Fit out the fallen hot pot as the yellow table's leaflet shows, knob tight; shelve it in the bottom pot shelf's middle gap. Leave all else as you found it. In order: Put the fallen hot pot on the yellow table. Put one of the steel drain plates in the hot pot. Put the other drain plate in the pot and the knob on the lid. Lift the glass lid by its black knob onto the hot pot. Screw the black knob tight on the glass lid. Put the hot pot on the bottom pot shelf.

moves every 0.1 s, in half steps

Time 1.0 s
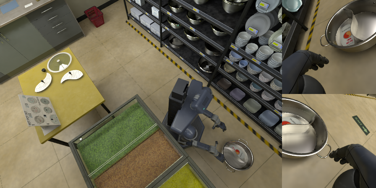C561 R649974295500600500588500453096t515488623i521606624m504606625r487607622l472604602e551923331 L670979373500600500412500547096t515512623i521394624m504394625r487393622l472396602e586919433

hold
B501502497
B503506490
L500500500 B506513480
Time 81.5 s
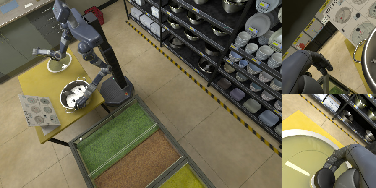C561 R186824569499600500583500556036t516519625i524570625m506570625r490543556l478541551e239775535 L312808390473588461575544549056t514488624i524418625m506418625r490460566l479461559e365801490

L515498492497516503500
hold
hold
hold
hold
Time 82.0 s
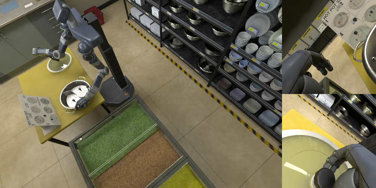C561 R186824569500600500585500553036t516519625i524570625m506570625r490543556l478541551e238774535 L314808389470587462578546543056t514488624i524418625m506418625r490460566l479461559e358802488

R506482499e499488486 L502500500498508500500
R511464493500496500500e502478467 L504502499500518500500
R520448474500484502500e523480443 L504502499500526500500
R535442452500472502500e546488427 L504502499500530500500
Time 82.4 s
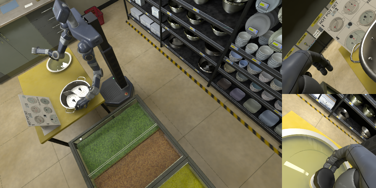C561 R188819566500600500582501557036t517519625i524570625m506570626r490543556l478541551e240772528 L314808389465587465582546533056t514488624i524418625m506418625r490460566l479461559e341802481

R547434439500466500500e562494425 L506500499500534500500
R552434436500464500500t503546481m499479491e568494434 L507498496502534500500
R550442436502464500500e572486435 L507498496502534500500
R548448436502464500500e574472432 L504498499500534500500
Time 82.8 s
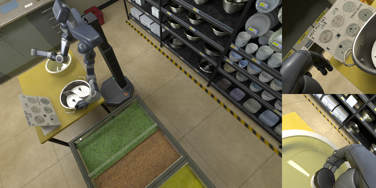C561 R198807552499600500564500577036t516519625i524570625m506570626r490543556l478541551e255770512 L314808388457587475588546511056t514488624i524418625m506418625r490460566l479461559e329798465

R546450435500464500500e576460434 L502498500500534500500
R546454437500464500500e580454439 L502498500500532500500e512488450
R548462436500464500500e583454446 L504498499500526500500e527498467
R550468436500464500500e586454458 L504500501500518500500e528502481
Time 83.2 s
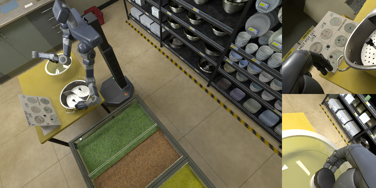C561 R208799538499600500540501592036t516519625i524570625m506570626r490543556l478541551e274762499 L314808388453587485588546490056t514488624i524418625m506418625r490460566l479461559e331796454

R548474436500464500500e586452466
R547482439502464500500e586452474 L501500504500502500500
R546490437502466500500e585460485 L499498502
R546494437500466500500e580482499
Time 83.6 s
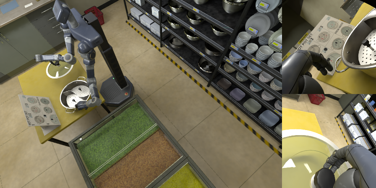C561 R219796523500600501514500599036t516519625i524570625m506570626r490543556l478541551e294752494 L314808388452587487588546486056t514488624i524418625m506418625r490460566l479461559e333796453

R546494437498464500500e575500510
R547496439500464500500t503546481e572502515
R547496439500464500500e566500517
R547496439500464498500e560500518
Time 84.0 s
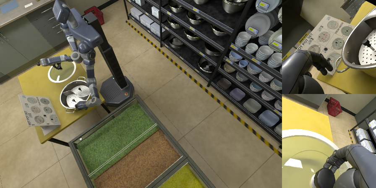C561 R229796509499600500486499599036t515519625i524570625m506570626r490543556l478541551e310753497 L314808388452587487588546487056t514488624i524418625m506418625r490460566l479461559e333796453

R546494437498464499500e555502521
R546494437498464500500e551500522
R546496437500464500500e547498521
R545494439500464500500e542496520
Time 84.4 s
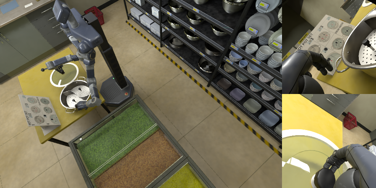C561 R239797495500600500460500591036t515519625i524570625m506571626r490543556l478541551e322753502 L314808388452587487588546487056t514488624i524418625m506418625r490460566l479461559e333796453

R545494439498464500500e536496520
R547496439498466500500e532498519
R546496437500464500500e527500518
R547494439500464500500e524496515
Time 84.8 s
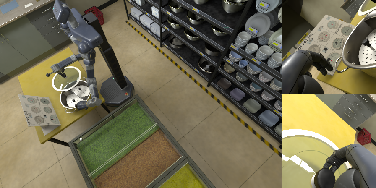C561 R249797480499600500436499577036t515519625i524570625m506571626r490543556l478541551e330754507 L314808388452587487588546487056t514488624i524418625m506418625r490460566l479461559e333796453

R547494439500464498500e522494513
R547494439498464499500e514504513
R546494437498464500500e511506512
R547496439500464500500e510500508
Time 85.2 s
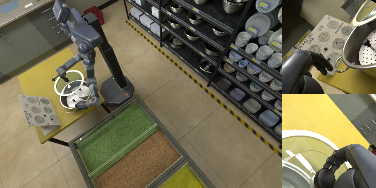C561 R260797466500600500418500557036t515519625i524570625m506571626r490543556l478541551e334754511 L314808388452587487588546487056t514488624i524418625m506418625r490460566l479461559e333795453

R547494439500464500500e509494504
R546494437498464500500m500478490e507492502
R547494439498464500500e504492501
R545494439498464499500e501492498
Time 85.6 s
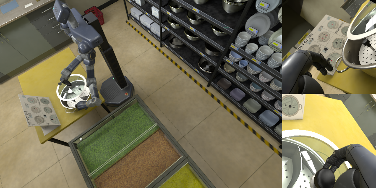C561 R270798452499600500405499532036t515519625i524570625m507571626r490543556l478541551e335754512 L314808388452587487588546487056t514488624i524418625m506418625r490460566l479461559e333795453

R547494439500464498500e499490494
R545494439500466500500e496490493 L501498504
R535492452498472500500e496490493
R525494467498480500500e497492495
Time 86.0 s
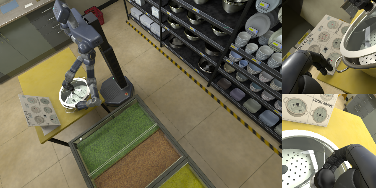C561 R279798439500600500400500507036t514519624i524570625m507571626r490543556l478541551e335752511 L314808388452587487588546487056t514488624i524418625m506418625r490460566l479461559e333795454

R515494484498488500500e499494494
Re499496496
Rt507546481
hold
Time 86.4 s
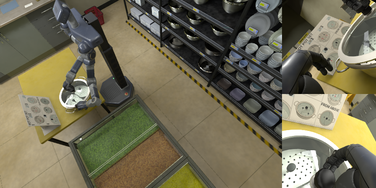C561 R281798436499600500400499502036t514519624i524570625m507571626r490543556l478541551e335752511 L314808388452587487588546487056t514488624i524418625m506418625r490460566l479461559e333795454

hold
hold
R499492504
R498492507 L500496506
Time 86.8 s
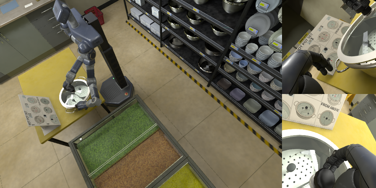C561 R281798436499600500400499502036t515519625i524570625m507571626r490543556l478541551e335752511 L314808388452587487588546487056t514488624i524418625m506418625r490460566l479461559e333795454

hold
R501494506
L501498504
hold
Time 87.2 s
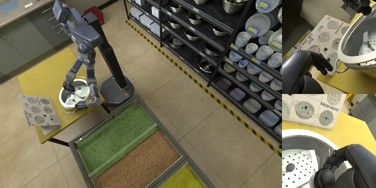C561 R281798437499600500400499502036t515519625i524570625m507571626r490543556l478541551e335752511 L314808389452587487588546487056t514488624i524418625m506418625r490460566l479461559e333796454

hold
R497502503
R497510503
R497512503
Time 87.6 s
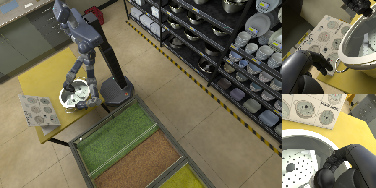C561 R280799436499600500400499502036t515519625i524570625m507571626r490543556l478541551e335753511 L314808389452587487588546487056t514488624i524418625m506418625r490460566l479461559e333796454

R499508504500500500500
R501506504
R503506503
hold
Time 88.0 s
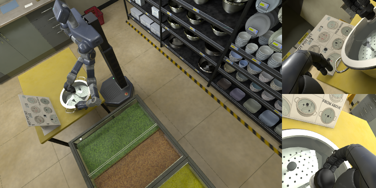C561 R280803436499600500400499502036t515519625i524570625m507571626r490543556l478541551e334754511 L314808389452587487588546487056t514488624i524418625m506418625r490460566l479461559e333796454

hold
hold
Re491514498
Re482532500
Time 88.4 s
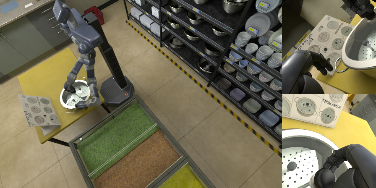C561 R280803436499600500400499502036t515519625i525570625m507571626r490543556l478541551e334756511 L314808389452587487588546487056t514488624i524418625m506418625r490460566l479461559e333796454

Rt507546481m498477489e476538502
Re471538501
Re469536499
Re467532500
